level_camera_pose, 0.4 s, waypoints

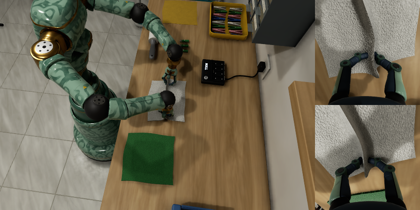R 42 908 458, 4 99 14, 94 0 -34, 3, tips 0 -11 96, 0 3 93. L 56 909 619, -11 94 -32, -94 0 34, 3, tips 0 12 95, 0 -2 92. Camera 920, 0 87 49, 100 0 0
R511727365504599514594500466003t500500500i500500500 L514727405489594468406500534003t500500500i500500500

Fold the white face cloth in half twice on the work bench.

R511727365504599514594500467000t500514494i500486493 L514727405489594468406500533000t500488495i500512494
